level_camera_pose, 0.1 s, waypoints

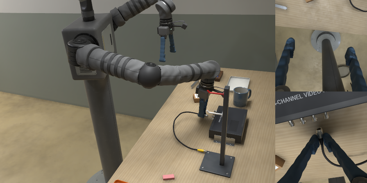R 251 780 1156, -11 99 6, -49 0 -87, 10. L 108 524 1354, 0 100 0, -49 0 -87, 124. Camera 817, -5 47 88, 100 10 0
R563695539489599506451500413010 L527631589500600500451500413124

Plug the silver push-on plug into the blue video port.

R563695539489599505455500411000
